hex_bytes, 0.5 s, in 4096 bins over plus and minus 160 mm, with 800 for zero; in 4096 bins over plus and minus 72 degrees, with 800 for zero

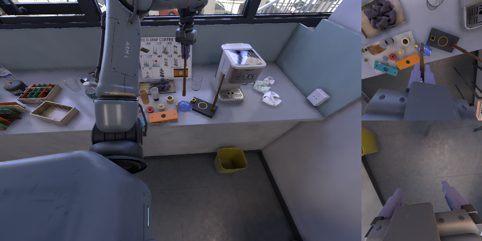R 406 769 -265, 0 100 0, 16 0 -99, 94. L 26 346 683, 0 100 0, 92 0 -40, 11. Base. Head 81 55. Camera 1716, 0 82 57, 100 0 0

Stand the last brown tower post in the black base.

8008008008008008000009C6B1BA047FC7F6744FFB800800800800800
